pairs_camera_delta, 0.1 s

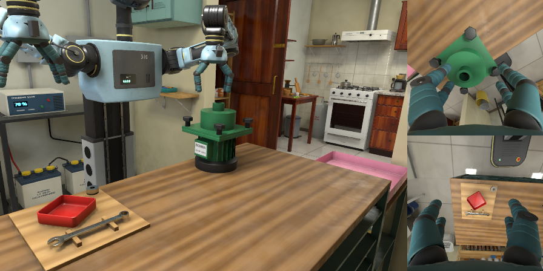R -389 -128 652, -3 97 26, 65 -18 74, 112, tips 19 -66 131, 19 66 131, -19 66 131, -19 -66 131. L 30 -158 950, -3 97 25, -99 0 -15, 78, tips 19 47 131, 19 -48 131, -19 -48 131, -19 48 131. Base. Camera 1253, 3 -97 -25

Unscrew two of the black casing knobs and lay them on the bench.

R: position x=+0 y=+0 z=+0 | L: position x=+87 y=+3 z=+24 rotation rx=-1.3 ry=+34.9 rz=+8.8 grip=-19 thumb thumb_x=+0 thumb_y=-11 thumb_z=+0 index index_x=+0 index_y=+11 index_z=+0 middle middle_x=+0 middle_y=+11 middle_z=+0 ring ring_x=+0 ring_y=-11 ring_z=+0 | base forward=+0 left=+0 turn_left=+0.0
